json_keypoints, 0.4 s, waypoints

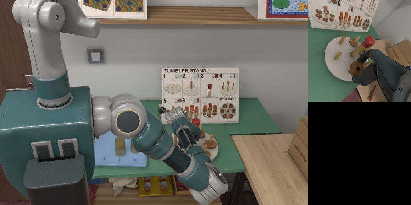R 377 -473 995, -3 0 -100, 51 -86 -2, 50, tips 16 14 124, 24 78 125, 7 79 125, -10 43 56, -22 41 51. Base. Camera -535 -111 1867, 81 -18 -56, -19 -98 4
{"arm": {"points": [380.7, -473.0, 1114.9, 358.9, -442.9, 995.6, 394.7, -502.9, 994.4], "thumb": [15.6, 13.7, 124.0], "index": [24.0, 78.4, 125.2], "middle": [6.7, 78.8, 124.9], "ring": [-9.9, 43.4, 55.8], "little": [-21.7, 41.4, 51.2]}, "base": [0.0, 0.0, 0.000]}

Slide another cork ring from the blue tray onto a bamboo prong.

{"arm": {"points": [380.0, -473.1, 1062.0, 362.1, -449.5, 942.5, 390.3, -496.7, 941.6], "thumb": [15.9, 27.1, 122.1], "index": [23.1, 72.6, 124.6], "middle": [6.6, 72.2, 123.3], "ring": [-10.0, 43.7, 55.5], "little": [-20.9, 40.5, 52.0]}, "base": [0.1, 0.0, 0.000]}
